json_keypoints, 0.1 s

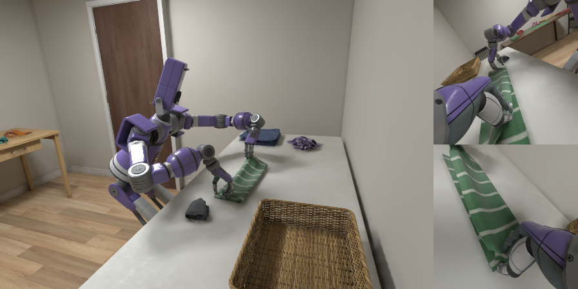R 502 -185 808, -19 -9 -98, 89 41 -21, 29, tips 15 25 125, 21 69 125, 4 69 125, -13 70 122. L 531 206 860, -13 -11 -99, -1 99 -11, 0, tips 15 -37 124, 21 -50 126, 1 -53 125, -13 -48 122. Base. Camera 893 -1225 1393, -34 89 -30, 94 34 -5
{"right": {"points": [525.2, -174.8, 925.3, 480.8, -195.2, 813.0, 524.0, -175.2, 802.9], "thumb": [14.6, 25.2, 124.7], "index": [20.8, 69.1, 125.3], "middle": [4.0, 68.6, 125.3], "ring": [-12.5, 69.8, 121.8]}, "left": {"points": [547.4, 219.5, 978.7, 531.4, 216.3, 859.4, 531.6, 196.4, 861.6], "thumb": [15.0, -37.1, 124.4], "index": [21.0, -49.9, 125.5], "middle": [0.8, -52.9, 125.4], "ring": [-12.9, -47.6, 122.1]}, "base": [0.0, 0.0, 0.000]}

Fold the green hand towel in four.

{"right": {"points": [525.2, -174.9, 925.2, 480.9, -195.2, 812.9, 524.0, -175.2, 802.7], "thumb": [14.8, 25.1, 124.7], "index": [20.8, 69.0, 125.3], "middle": [4.0, 68.5, 125.3]}, "left": {"points": [572.1, 219.7, 990.9, 549.5, 217.3, 872.7, 549.9, 197.4, 874.7], "thumb": [20.4, -77.3, 102.0], "index": [17.9, -24.2, 111.3], "middle": [5.0, -40.8, 119.0], "ring": [-12.8, -47.2, 121.9]}, "base": [0.0, 0.1, 0.000]}
